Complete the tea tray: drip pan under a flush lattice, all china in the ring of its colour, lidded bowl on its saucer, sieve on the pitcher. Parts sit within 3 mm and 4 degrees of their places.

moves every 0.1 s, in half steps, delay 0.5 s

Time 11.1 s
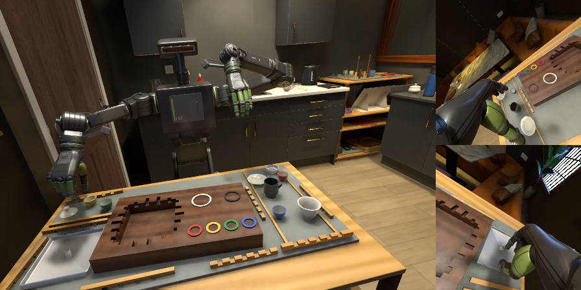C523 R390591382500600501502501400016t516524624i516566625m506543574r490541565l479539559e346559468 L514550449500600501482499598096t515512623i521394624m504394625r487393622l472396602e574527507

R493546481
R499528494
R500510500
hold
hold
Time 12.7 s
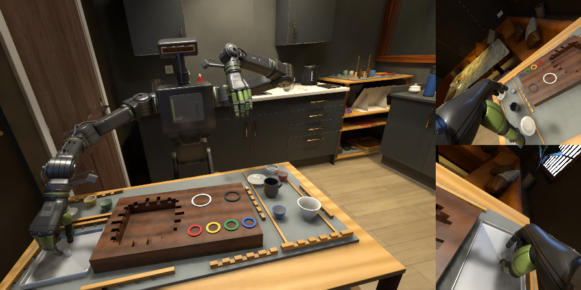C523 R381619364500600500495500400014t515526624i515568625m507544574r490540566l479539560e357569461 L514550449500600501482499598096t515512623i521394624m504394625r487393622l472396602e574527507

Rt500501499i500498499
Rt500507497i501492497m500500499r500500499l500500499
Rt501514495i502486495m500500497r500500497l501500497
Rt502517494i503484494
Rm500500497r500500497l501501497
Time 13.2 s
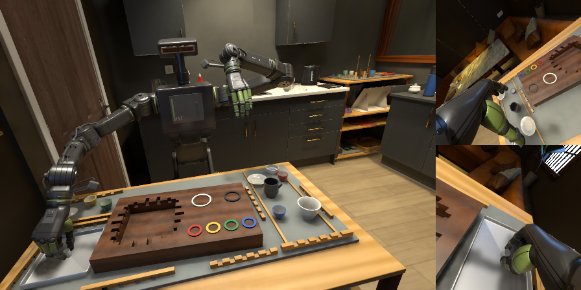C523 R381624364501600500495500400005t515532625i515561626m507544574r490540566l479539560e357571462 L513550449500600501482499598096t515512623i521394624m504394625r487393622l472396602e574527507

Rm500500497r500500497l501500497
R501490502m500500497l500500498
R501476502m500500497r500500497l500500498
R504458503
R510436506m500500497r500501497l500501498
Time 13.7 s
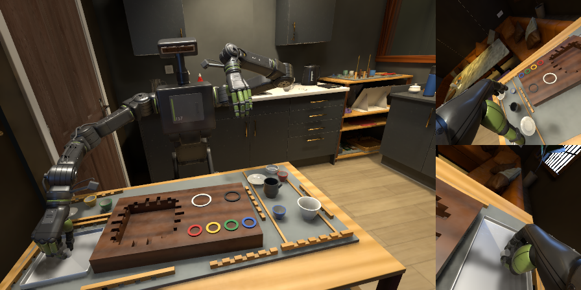C523 R381624364501600500495500400003t515533624i516559625m507544572r490540564l479539557e357571461 L513550449500600501482499598096t515512623i521394624m504394625r487393622l472396602e574527507

R522422512
R543420519500502500500m500500497r500501498l500501498e499470494
R562430525e504472491
R578444530500502500500t501516495m500501497r500501498e510476488
R585460535500504500500e517488485
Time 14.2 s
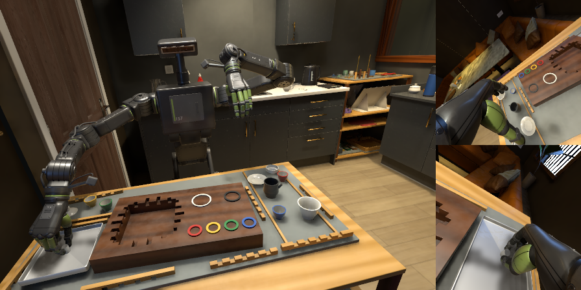C523 R381619364501600500494500400003t515533624i516559625m507544568r490540560l479540554e357570462 L513550449500600501482499598096t515512623i521394624m504394625r487393622l472396602e574527507

R590472537e521496485
R591482539502502499500r499502499l500501499
R591492539503504501500
R591502539501504502500
R590510537500504500500
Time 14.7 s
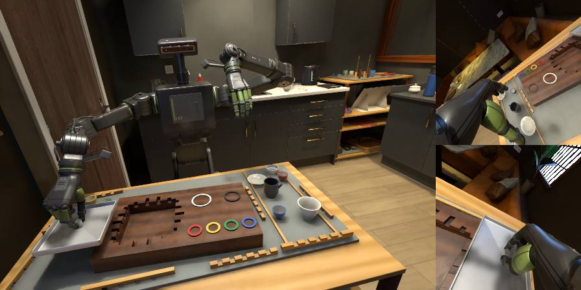C523 R396601371501600499492499400003t516534624i516559625m507545563r490541557l478541552e356563460 L513550449500600501482499598096t515512623i521394624m504394625r487393622l472396602e574527507

R585520535
R572528531500502500500e538514486
R555532524e532512488
R531528513e520512495
R513522507
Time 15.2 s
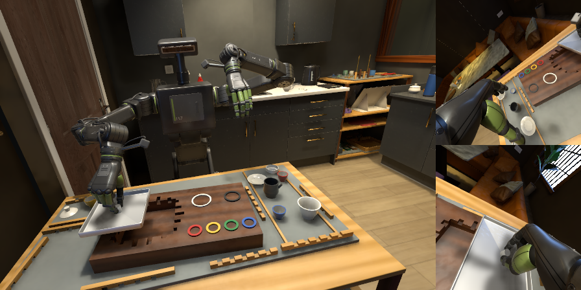C523 R421599381500600500489500401003t516534624i516559625m507545563r490543556l478542551e364563455 L514550449500600501482499598096t515512623i521394624m504394625r487393622l472396602e574527507

R502510504
hold
hold
hold
hold
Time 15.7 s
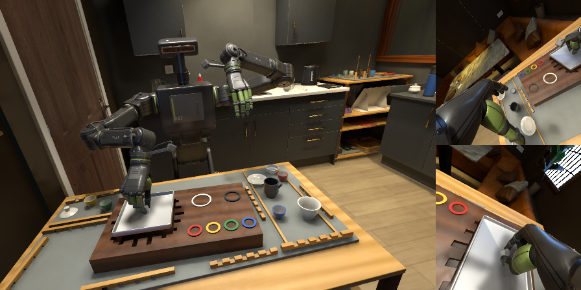C523 R436608387500600500487500401003t516534624i516559625m507545563r490543556l478542551e373567452 L514550449500600501482499598096t515512623i521394624m504394625r487393622l472396602e574527507

hold
R496494502
hold
R498496501
hold
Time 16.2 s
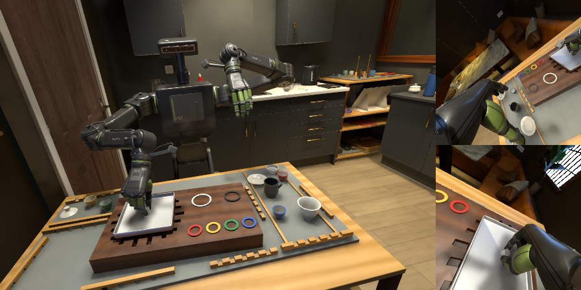C523 R436609387500600500488500401003t516534624i516559625m507545563r490543556l478542551e373568452 L514550449500600501482499598096t515512623i521394624m504394625r487393622l472396602e574527507

hold
R499500503496502497500
R499504503494502496500
R499512503
R499520503
R499528503
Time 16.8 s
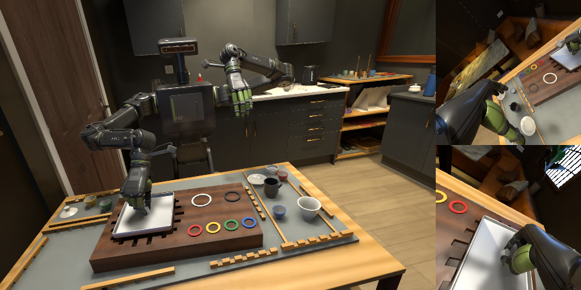C523 R436608387500600500487500401003t516534624i516559625m507545563r490543556l478542551e373568452 L514550449500600501482499598096t515512623i521394624m504394625r487393622l472396602e574527507

R500534500
R500534500
R499534503
R499526503t503516495
R499518503
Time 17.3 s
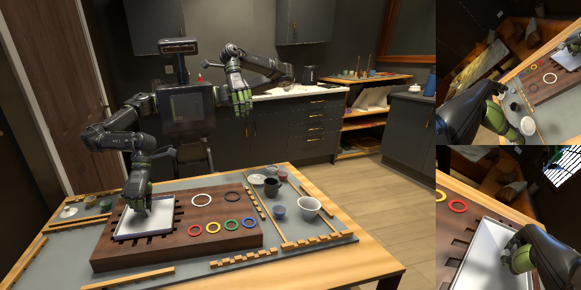C523 R436612387502600497487498401003t516534624i516559625m507545563r490543556l478542551e372570453 L514550449500600501482499598096t515512623i521394624m504394625r487393622l472396602e574527507

R499508503
hold
hold
hold
Lm500501500
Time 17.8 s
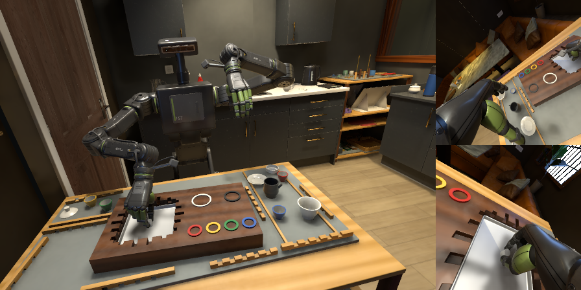C523 R436621387502600497487498401003t516534624i516559625m507545563r490543556l478542551e373575454 L514550449500600501482499598096t515512623i521394624m504394625r487393622l472396602e574527507

Li498500500m500515500r500508501l500501501
Li496500500m500547485r500538496l502520507
Li495500500m501555465r502563471l505552498
Lm502541453r502553450l507562471
Li498500500m502517465r502526452l505541452
Lm501505483r501504473
Ll500500483
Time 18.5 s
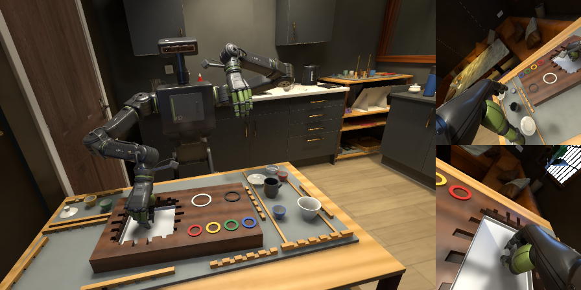C523 R436623387502600497487497401003t516534624i516559625m507545563r490543556l478542551e373575454 L514550449500600501482499598096t515512623i521394624m504398625r488395622l472396602e574527507

hold
Rt501508498i501492498 L502500495t500489501i500511501m500500499r500500499l501499498
Rt501500500i500499500 L506502481503500501500r500500499
R500498500t500498500i500502500 L511510463504500504500t500486501i500513501
Rt500496500i500504500 L516524447505500506500t500488501i500512501m500500499r500500499l500500499
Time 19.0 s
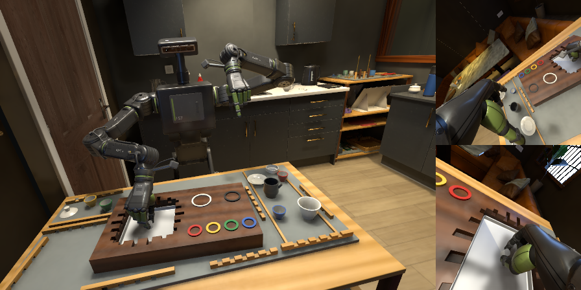C523 R436623387502600497487498401003t516534624i516559625m507545563r490543556l478542551e373575454 L514550449500600501482499598072t515512623i516395624m506456576r490460569l478462565e574527507

R500490500t500493500i500508500m500500502r500499502l500499501 L522540437507500505500t500496500i500504500m501500500
R499476503t499493500i499508500m500497504r501496504l501497503 L524554432505500506500t500487500i500513500m500500499r500500499l500500499
R503456505498498501500t499496500i499505500m500498507r500499505l500499504e496474493 L522564433505500506500t500501500i500497500m500500501r500500501l500501500
R509436509498494501500m500499507r500499503l501499503 L519568436505500506500t500503500r500500501l500500501
R518424518500484500500m500500506r500501505l501499505 L519570441505500506500e492530479
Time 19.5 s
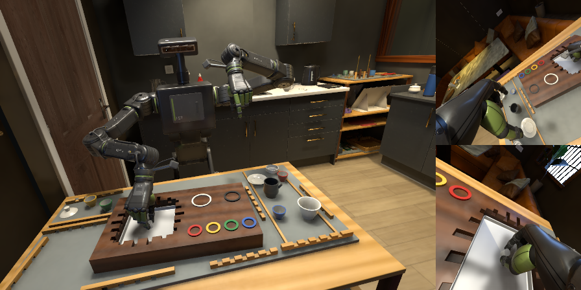C523 R436622387502600497487498401005t516532624i516560626m507545563r490543556l478542551e373575454 L515551445498600502482497598054t515501624i516407625m506456574r490460566l479461560e573529505

R531418529502470499500m500500502 L520574443505500506500
R541420537503460501500m499500502l500500504 L519578444504500504500
R548426543501456502500m499501502r500500502l500500502 L516578447504500504500l500500499
R555432546501450502500 L515578450503500505500
R558438549501446502500r500499501 L516580452503500505500
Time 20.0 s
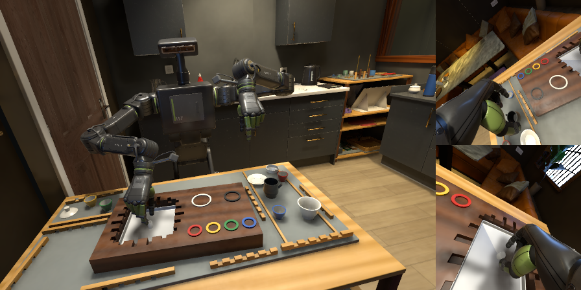C523 R437614387501600497489497401016t515525624i515569626m507543569r490541560l478540554e372571453 L521566426492599509483489598043t515493625i515413626m506456574r490460566l479461560e572538499

R559448551503448501500r500499501 L515584454504500504500
R555462546503452501500 L514584457504500504500e474532475
R544476538500460500500 L512580462502500504500e474530475
R530486528500470500500e509494495 L510574470501500502500e474534480
R515494517500484500500 L504558482501500502500e478532484
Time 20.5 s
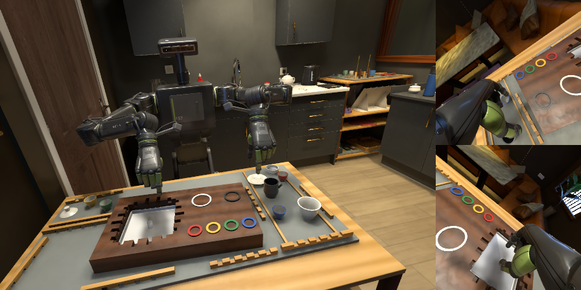C523 R449594398501600498526498404016t515525624i515569626m506543573r490541565l478539559e372562452 L526588411487598515484483597047t515496625i515411626m506456575r490460566l478461560e568548493

R505496506500494500500 L501538488
L499526498
L498506501
R499496503
hold
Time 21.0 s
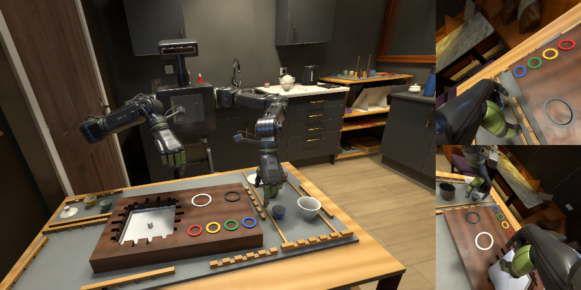C523 R462585409500600499563500422016t515525624i515569626m506543574r490540566l479539560e376559450 L530611399483597519485478596047t515496625i515410626m506456575r490460566l478461559e562558486

hold
hold
hold
L499494503
hold
